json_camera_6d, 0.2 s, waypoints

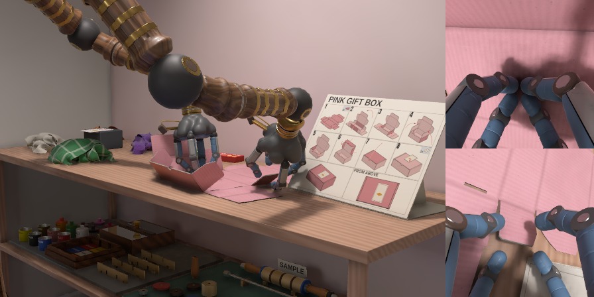R 141 67 1723, -14 63 76, 98 -3 21, 60, tips 0 -40 179, 40 0 179, 0 40 178, -40 0 179. L -68 76 1837, 14 99 -6, -97 15 19, 12, tips 0 15 178, 16 0 179, 0 -16 179, -16 1 178. Base. Camera 373, 0 -99 -15
{"right": {"position": [0.141, 0.067, 1.723], "rotation": [-0.149, -0.777, 0.612, 0.978, -0.026, 0.206], "gripper": 0.060, "thumb": [0.000, -0.040, 0.179], "index": [0.040, 0.000, 0.179], "middle": [0.000, 0.040, 0.178], "ring": [-0.040, 0.000, 0.179]}, "left": {"position": [-0.068, 0.076, 1.837], "rotation": [-0.196, -0.031, -0.980, -0.970, 0.150, 0.190], "gripper": 0.012, "thumb": [0.000, 0.015, 0.178], "index": [0.016, 0.000, 0.179], "middle": [0.000, -0.016, 0.179], "ring": [-0.016, 0.001, 0.178]}, "base": [0.000, 0.000, 0.000]}

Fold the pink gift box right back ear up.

{"right": {"position": [0.141, 0.070, 1.724], "rotation": [-0.156, -0.795, 0.586, 0.975, -0.028, 0.221], "gripper": 0.060, "thumb": [0.000, -0.040, 0.179], "index": [0.040, 0.000, 0.179], "middle": [0.000, 0.040, 0.178], "ring": [-0.040, -0.001, 0.179]}, "left": {"position": [-0.069, 0.093, 1.839], "rotation": [-0.197, -0.036, -0.980, -0.970, 0.153, 0.190], "gripper": 0.031, "thumb": [0.000, 0.034, 0.186], "index": [0.017, 0.000, 0.179], "middle": [0.000, -0.017, 0.179], "ring": [-0.045, -0.002, 0.188]}, "base": [0.000, 0.000, 0.000]}
